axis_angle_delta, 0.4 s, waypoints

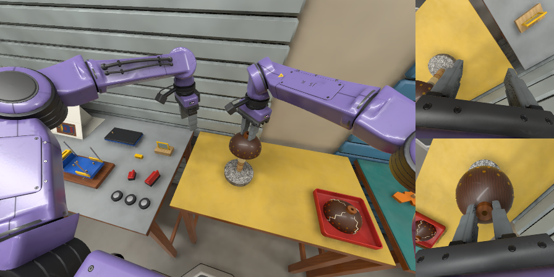R 563 -4 1068, 0 0 -100, 65 76 0, 27. L 563 222 1075, 0 0 -100, 71 71 0, 70. Base. Head 16 46. Camera 128 22 1466, 67 19 -72, 27 -96 0

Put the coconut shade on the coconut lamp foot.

right position: -0.1 -0.1 -0.9; rotation: 0.24 -0.83 -0.50 0.1; gripper: 1.7
left position: -0.1 0.0 0.0
